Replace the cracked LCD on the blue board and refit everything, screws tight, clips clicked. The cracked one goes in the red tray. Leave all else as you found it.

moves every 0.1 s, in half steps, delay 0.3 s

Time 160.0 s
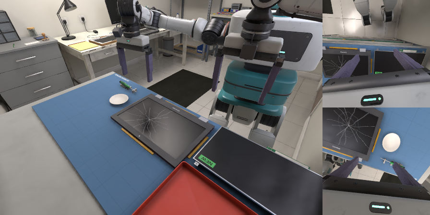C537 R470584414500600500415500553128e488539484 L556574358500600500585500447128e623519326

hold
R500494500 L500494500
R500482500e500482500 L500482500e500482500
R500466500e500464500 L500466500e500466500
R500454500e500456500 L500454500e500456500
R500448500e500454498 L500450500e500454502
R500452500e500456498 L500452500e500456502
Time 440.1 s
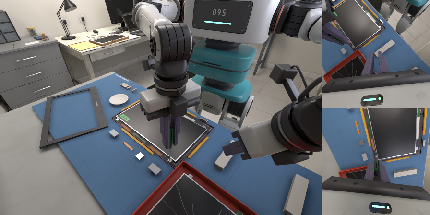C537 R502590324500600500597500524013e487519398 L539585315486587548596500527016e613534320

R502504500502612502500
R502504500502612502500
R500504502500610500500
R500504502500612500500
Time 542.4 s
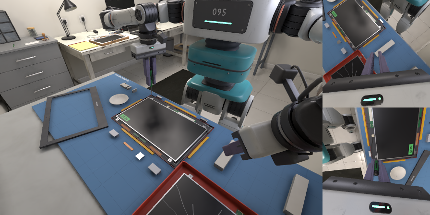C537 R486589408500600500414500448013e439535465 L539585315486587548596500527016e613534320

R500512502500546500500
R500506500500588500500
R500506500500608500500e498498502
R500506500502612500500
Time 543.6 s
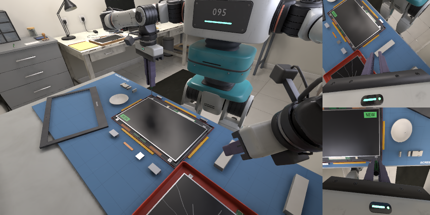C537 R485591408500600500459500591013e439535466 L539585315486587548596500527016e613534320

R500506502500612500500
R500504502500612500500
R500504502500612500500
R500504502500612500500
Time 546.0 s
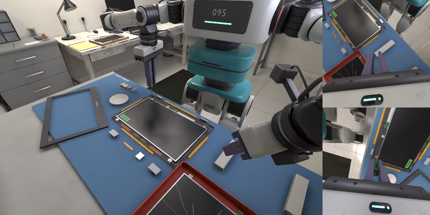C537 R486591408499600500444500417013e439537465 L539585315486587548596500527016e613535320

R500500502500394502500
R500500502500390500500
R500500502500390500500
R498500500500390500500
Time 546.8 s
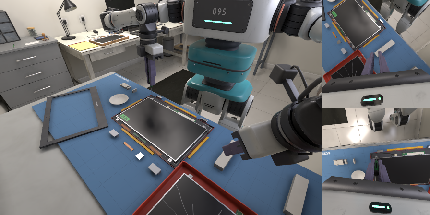C537 R486589408500600500570501429013e439536465 L539585315486587548596500527016e613534320

R498500500500390500500
R498500500500388500500
R498500500500388500500
R498500500502390500500
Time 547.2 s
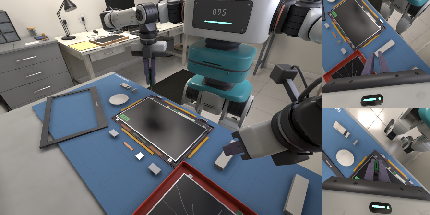C537 R486589408500600500600500504013e439536465 L539585315486587548596500527016e613534320

R500500500502390500500e498496500
R500500498500388500500
R500500498500388500500
R500500500500390500500
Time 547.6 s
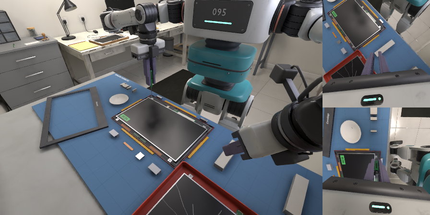C537 R485589408500600500564500577013e439536465 L539585315486587548596500527016e613534320

R500500500502390500500
R500500500502388500500
R502500498500388500500
R502500498500390500500e498496500
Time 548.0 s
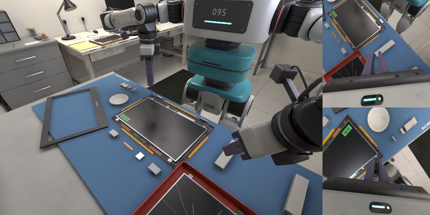C537 R485589408500600500485500599013e439536465 L539585315486587548596500527016e613534320

R502500500500390500500
R500500500500388500500
R500500500500388500500
R500500500500390500500
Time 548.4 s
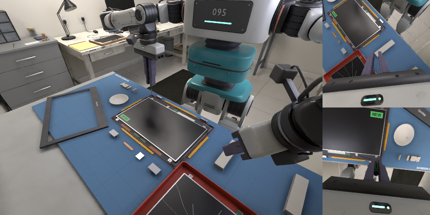C537 R486589408500600500417500555013e439536465 L539585315486587548596500527016e613534320

R502500500500390500500
R502500500500396500500e501494496
R500500500500434500500
hold
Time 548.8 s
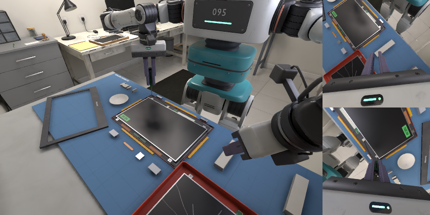C537 R486589408500600500403500475013e439537465 L539585315486587548596500527016e613534320

R500500500
R500500500500500500500
hold
hold
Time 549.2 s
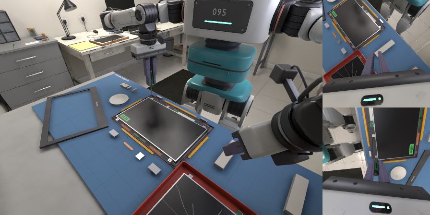C537 R486589408500600500414500448013e439536465 L539585315486587548596500527016e613534320

R500506500
R500512500500508500500
R500508500500544500500
R500502500500584500500
R498502500500604500500
R498502500500610500500
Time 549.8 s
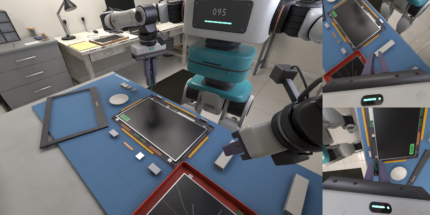C537 R486591408500600500411500454013e439537465 L539585315486587548596500527016e613534320

R498502500500610500500
R498502500500610500500
R498502500500610500500e500496500
R498502500500610500500
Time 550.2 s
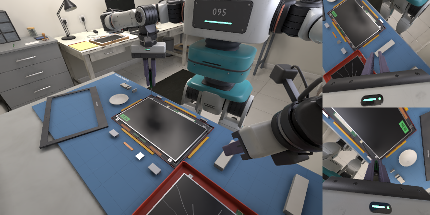C537 R486591408500600500408500538013e439537465 L539585315486587548596500527016e613534320

R498502500500610500500
R500502502500610500500
R500502502500608500500
R500502502500608500500
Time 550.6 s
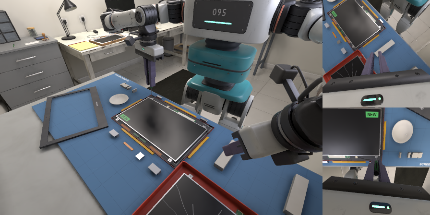C537 R485591408500600500455500589013e439537465 L539585315486587548596500527016e613534320

R500502500500610500500
R500502502500610500500e499496504
R500502502500610500500
R500502502500602500500
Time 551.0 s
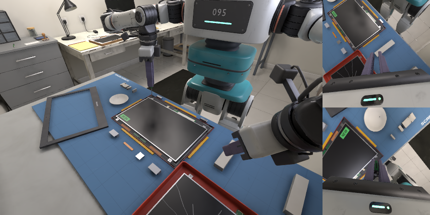C537 R485591408500600500534500594013e439538465 L539585315486587548596500527016e613534320

R500502500500564500500
hold
hold
hold
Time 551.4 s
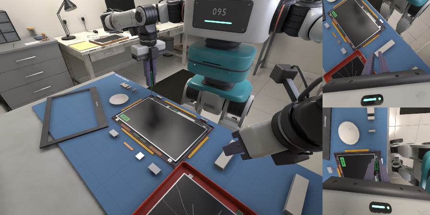C537 R486591408500600500590500543013e439537466 L539585315486587548596500527016e613534320

R500508500
R500512502502506500500
R500512502502536500500
R500512502500570498500
R500512502500584498500
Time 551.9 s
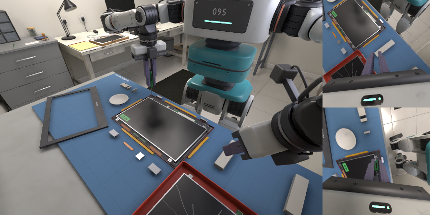C537 R486591408499600500591501541013e439537466 L539585315486587548596500527016e613534320

R500512502500588500500
R500512500502588500500e500500498
R500512500502588500500
R500512500502588500500
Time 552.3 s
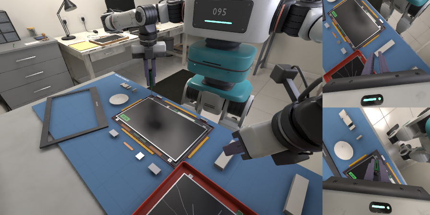C537 R486591408500600499600500492013e439538466 L539585315486587548596500527016e613534320

R500512500500590500500
R500512500500590500500
R500512500500588500500
R500512500500588500500
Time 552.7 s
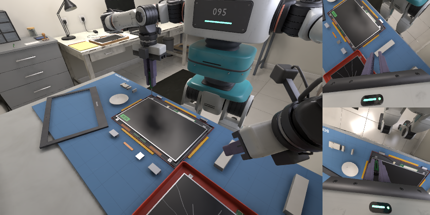C537 R486591408500600500574500433013e439538465 L540585315486587548596500527016e613534320

R500512500500584500500
R500512500500554500500
hold
hold
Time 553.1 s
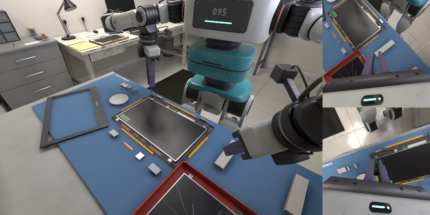C537 R486591408499600500518500402013e439539465 L540585315486587548596500527016e613534320

hold
R500512500502538498500e499498504
R500512500500574498500
R500512500500588500500
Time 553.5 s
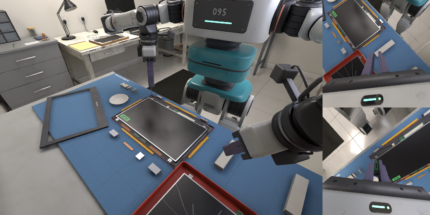C537 R486591408499600500502500400013e439539465 L539585315486587548596500527016e613534320

R500512500500584500500
R498512500502552498500
R498512500502520498500
hold
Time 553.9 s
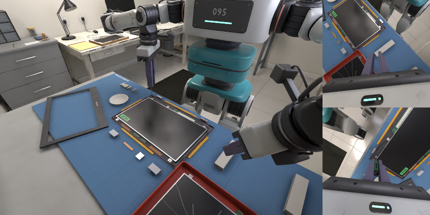C537 R486591408499600500454499411013e439538465 L540585315486587548596500527016e613534320

R500512502
R500510502
R500502502
R500492500
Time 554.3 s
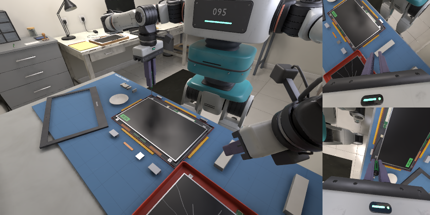C537 R486591408500600500441500420013e439538465 L540585315486587548596500527016e613534320

R500480500
R498470500500496500500e499472494
R484462500500482500500e494458513
R462460503500468500500
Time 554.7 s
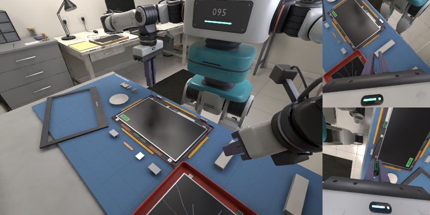C537 R486590408500600500440500420013e439538464 L539585315486587548596500527016e613534320

R432472506500464500500
R406490508500462500500
R394498509500462500500
R394498509500460502500
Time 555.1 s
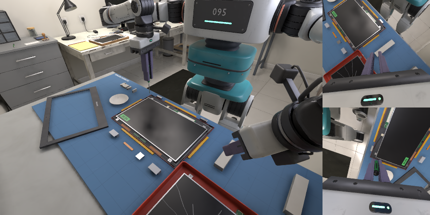C537 R480582408500600500454500411013e438531470 L539585315486587548596500527016e613534320

R396498509500460502500
R402502508498460502500
R432518506498460502500
R464532503500464502500
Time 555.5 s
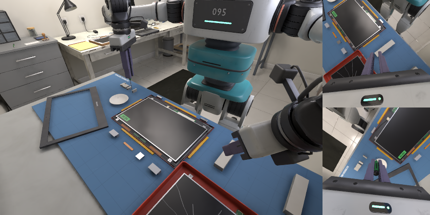C537 R457581410501600501481501402013e439531482 L539585315486587548596500527016e613534320

R488524500500478502500
hold
hold
hold
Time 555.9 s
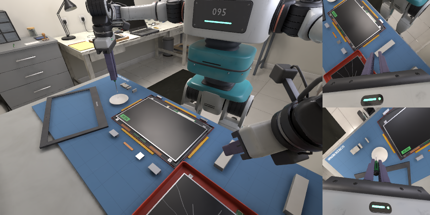C537 R445585411500600501508501400013e440532485 L539585315486587548596500527016e613534320

hold
R500516500
R502528500
R500526502500498500500
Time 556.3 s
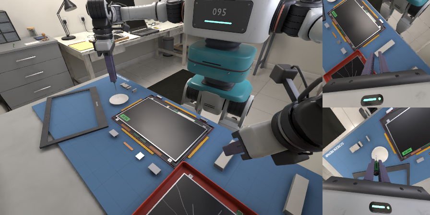C537 R445585411500600500509500400013e440532485 L539585315486587548596500527016e613534320

R500516500
hold
hold
R500490500
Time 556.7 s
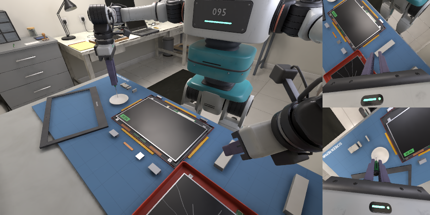C537 R445590411500600500510500400013e440533486 L539585315486587548596500527016e613534320

R500476500
R500464500
R500460500
R500474500
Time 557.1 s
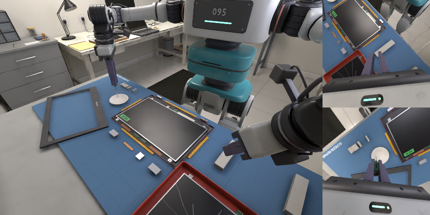C537 R445588411500600500510500400013e440533485 L539585315486587548596500527016e613534320

hold
hold
hold
R504496473500484500500
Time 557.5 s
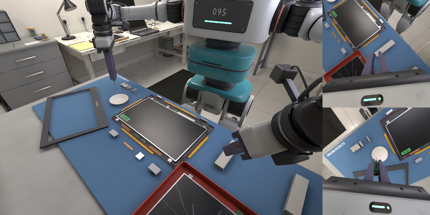C537 R445583411500600500510500400013e440532484 L539585315486587548596500527016e613534320

R510494444500468500500
R515496419500462500500e492498416
R517498409500462500500
R516498403500462502500
R516502403498462502500
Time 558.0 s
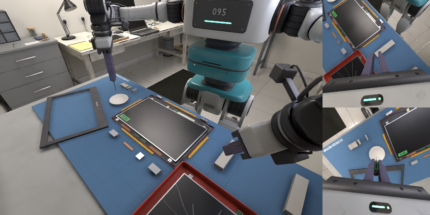C537 R446582403500600501525500403013e439532473 L539585315486587548596500527016e613534320

R517506407498462500500
R514510415498462500500
R508524446498460500500
R503534479498456500500
